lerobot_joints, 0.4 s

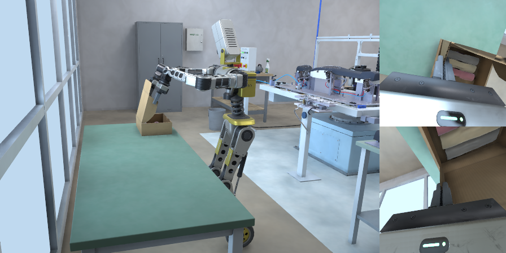R joints 86 31 -77 88 -115 85 59, 580 -130 212, 45 0 -89, 5 100 3, 3. L joints 89 29 -82 90 65 -87 68, 569 115 213, 45 4 -89, 13 -99 2, 3. Torso joints 455. Base. Camera 805 2171 580, -21 -95 -25, -98 22 2
{"right_j1.pos": 86.5, "right_j2.pos": 30.7, "right_j3.pos": -77.5, "right_j4.pos": 88.3, "right_j5.pos": -115.4, "right_j6.pos": 85.5, "right_j7.pos": 58.7, "right_grip.pos": 2, "left_j1.pos": 89.4, "left_j2.pos": 28.7, "left_j3.pos": -81.6, "left_j4.pos": 90.0, "left_j5.pos": 65.2, "left_j6.pos": -86.7, "left_j7.pos": 67.7, "left_grip.pos": 2, "t1.pos": 455.1, "forward.pos": 0.0, "left.pos": 0.0, "turn_left.pos": 0.0}

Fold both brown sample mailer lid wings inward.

{"right_j1.pos": 83.6, "right_j2.pos": 35.4, "right_j3.pos": -79.0, "right_j4.pos": 99.5, "right_j5.pos": -123.7, "right_j6.pos": 82.0, "right_j7.pos": 66.3, "right_grip.pos": 3, "left_j1.pos": 87.5, "left_j2.pos": 32.4, "left_j3.pos": -84.2, "left_j4.pos": 100.6, "left_j5.pos": 56.7, "left_j6.pos": -84.4, "left_j7.pos": 76.3, "left_grip.pos": 3, "t1.pos": 455.0, "forward.pos": 0.1, "left.pos": 0.0, "turn_left.pos": 0.0}
